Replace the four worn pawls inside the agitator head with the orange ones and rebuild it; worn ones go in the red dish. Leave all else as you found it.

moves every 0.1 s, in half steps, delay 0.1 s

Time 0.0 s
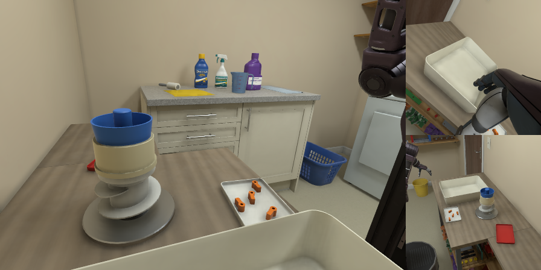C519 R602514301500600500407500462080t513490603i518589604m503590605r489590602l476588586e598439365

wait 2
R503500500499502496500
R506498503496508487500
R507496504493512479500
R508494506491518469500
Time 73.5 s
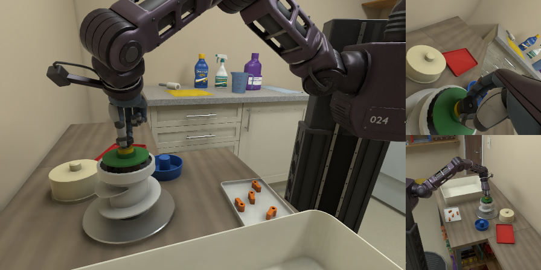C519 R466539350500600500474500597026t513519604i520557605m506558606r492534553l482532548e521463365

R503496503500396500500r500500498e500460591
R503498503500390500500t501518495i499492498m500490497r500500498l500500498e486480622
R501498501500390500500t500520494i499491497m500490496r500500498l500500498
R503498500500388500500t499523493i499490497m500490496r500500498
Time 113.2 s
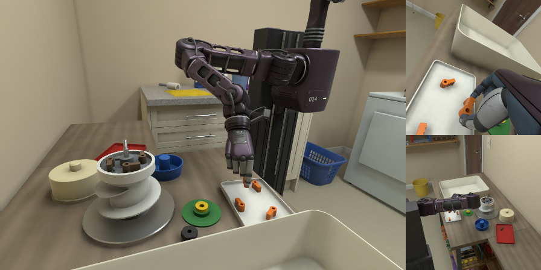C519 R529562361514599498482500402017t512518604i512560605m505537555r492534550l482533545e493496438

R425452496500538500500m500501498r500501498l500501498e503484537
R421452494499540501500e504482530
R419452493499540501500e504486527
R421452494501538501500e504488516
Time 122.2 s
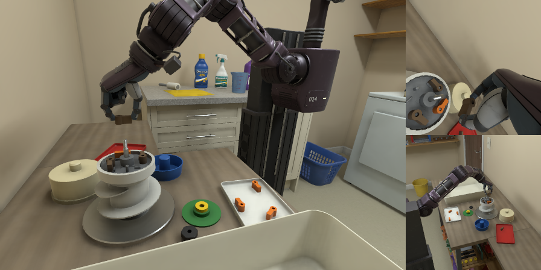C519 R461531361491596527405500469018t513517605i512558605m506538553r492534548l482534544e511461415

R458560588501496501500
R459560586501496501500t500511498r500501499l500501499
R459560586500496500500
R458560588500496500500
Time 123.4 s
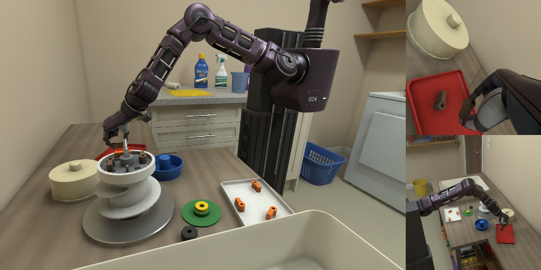C519 R435570411489596527408500462018t512518604i512558605m506538552r492535547l482535543e498476432

R500552506
R503534497
R503518497
hold
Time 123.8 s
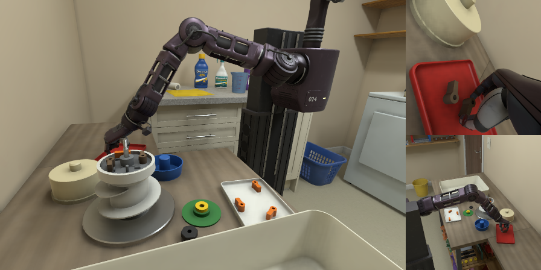C519 R434578412489596527408500462018t512518604i512558605m506538552r492535547l482535543e496483433

hold
hold
Rt501508498i502492498r500501500
R503498500t500503500i500497500
Rt500499500i500501500r500499500
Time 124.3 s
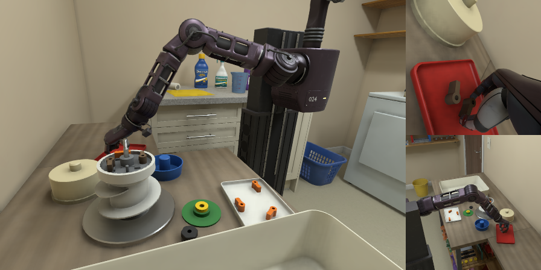C519 R434578412489596527408500462019t512517604i512559606m506538552r492536547l482535543e496483433

Rt500497500i499503500r500499500
Rt500495500i500505500
Rt501494500i501508500m500499504r500499503l500499503
Rt501497500i501505500m500498506
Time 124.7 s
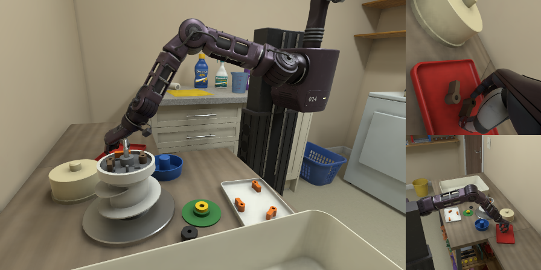C519 R434578412489596527408500462025t512513605i512564606m506538553r492535547l482535543e496483433

R503498500t501500500m500499507r500499506l501498505
R503494500m500500506l500500503
R506474500
R508454497m500500503r500500502l500500501
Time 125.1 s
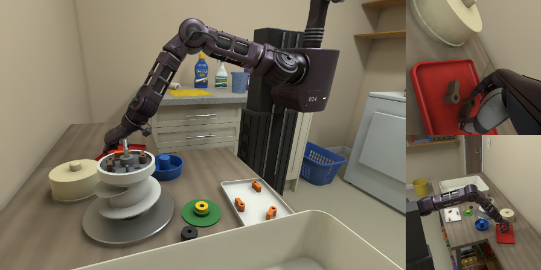C519 R434577412489596527408500462026t513512605i513566606m506537561r492534553l482534548e496482433

R518444490500494500500r500500502l500500501
R534450480500486500500
R554462469500476500500l500500501
R572474459500468500500r500500501l501499502
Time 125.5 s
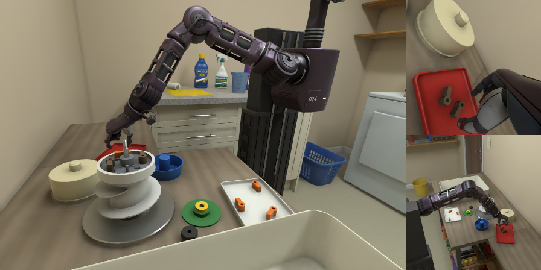C519 R441567408486596526412500453026t513513605i513566606m506537562r492534555l482534549e500473437

R582482452500462500500
R588484449500460500500l500499501
R589486448499460499500
R588486449499462499500
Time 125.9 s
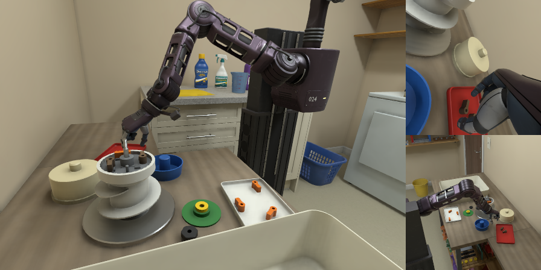C519 R457563398480596521428500431026t513513605i513566606m506537562r492533556l482533550e502469444

R585490449500462500500
R589494448500460500500l501500500
R588498449499460499500
R586502450499460499500
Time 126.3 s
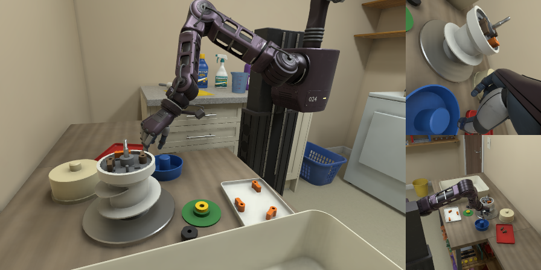C519 R477562386474596514452500412026t513513605i513566606m506537562r492533556l482533550e502468445

R586506450501462499500
R588510449501462499500
R588512449500460500500
R588512449499460499500
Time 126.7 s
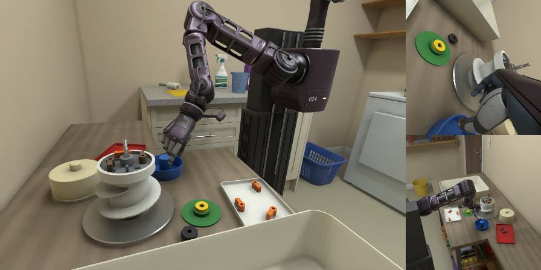C519 R492564377471596508475500403026t513513605i513566606m506537562r492533556l482533550e501471441

R588512449500460500500
R585514449500462500500
R586514448500460500500
R585512449499462499500
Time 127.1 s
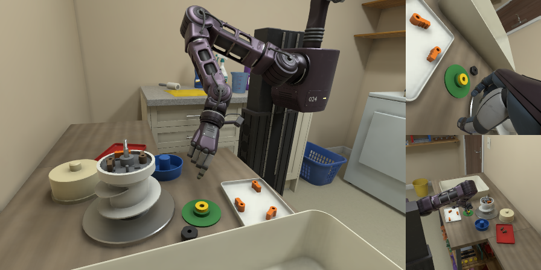C519 R509567367470595500503500400026t513513605i513566606m506537562r492533556l482533550e499476432

R586512450499462499500
R583512453500462500500
R571512460500468500500
R554508469500474500500
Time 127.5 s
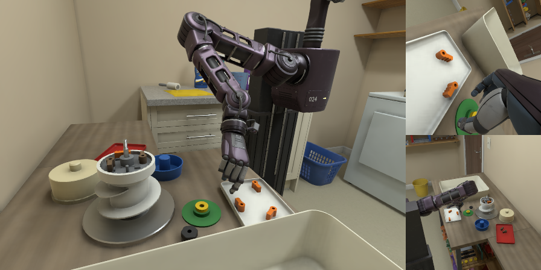C519 R525569357472596492528500404026t513513605i513566606m506537562r492533556l482533550e498482421

R533504482
hold
hold
hold
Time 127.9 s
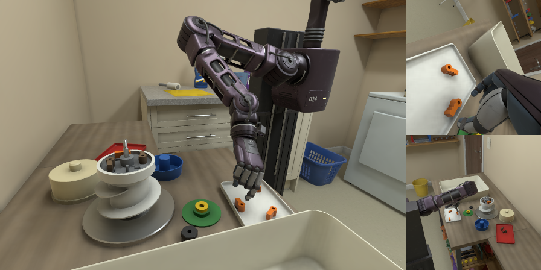C519 R529570355472596490534500406026t513513605i513566606m506537562r492533556l482533550e498484418

hold
hold
R500498500
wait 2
R503500500500498500500
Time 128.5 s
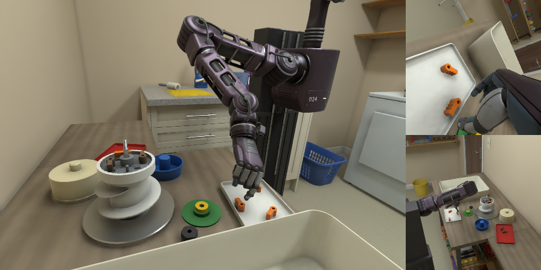C519 R529570355472596490534500406026t513513605i513566606m506537562r492533556l482533550e498484419

hold
hold
R503522500
R504542499
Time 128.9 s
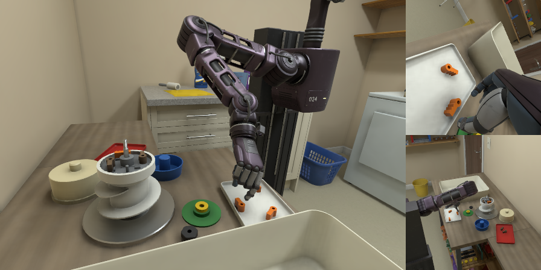C519 R529571355472596490534500406026t513513605i513566606m506537562r492533556l482533550e498485418

R504544499
R503534500
R503518500
hold
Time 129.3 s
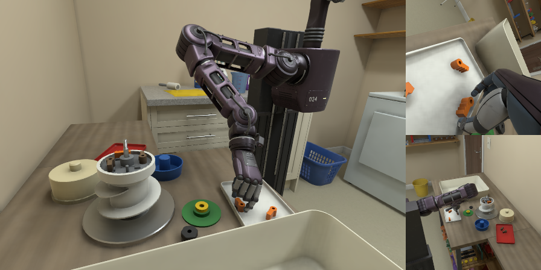C519 R529578354472596490535500406026t513513605i513566606m506537562r492533556l482533550e498490415

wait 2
Rt500505500i500495500
hold
Rt500505500i500494500
Rt500504500i500494500
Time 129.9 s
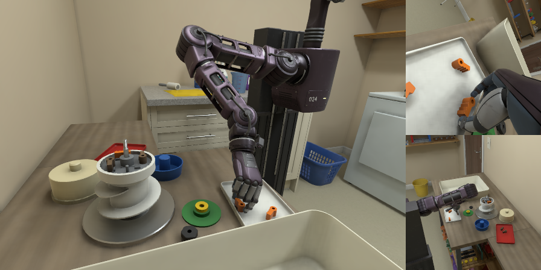C519 R530578354472596490534500406020t513517605i513562606m506537562r492533556l482533550e498490415

Rt500504500i500494500
Rt500502499i500497499
Rt501507498i501493498m500500498r500500498l500500499
Rt501511497i501490497m500500497l500500498
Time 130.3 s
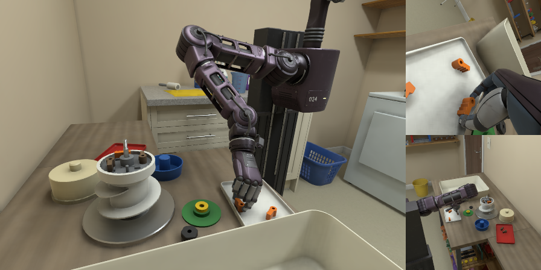C519 R530578354472596490534500406018t513517604i513559605m506537562r492534555l482533550e498490415

R500488500t501511498r500500497
R500468500i501490498m500500497l501500498
R497452500m500500497r500500498l501500498
R493448499r500500498
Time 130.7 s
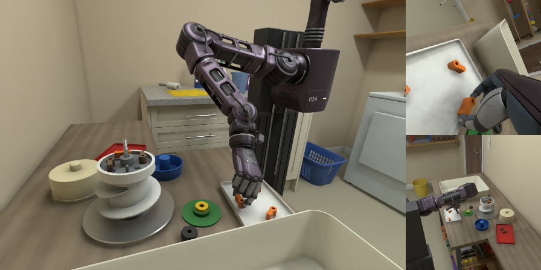C519 R529572354472596490534500406017t513518604i513559605m506537558r492533552l483533547e498486417

R487454496500506500500m500500497r500500498l500500498
R482460496500518500500
R475464494500530500500t500510498m500500497r500500498l500500498
R465464490500536500500
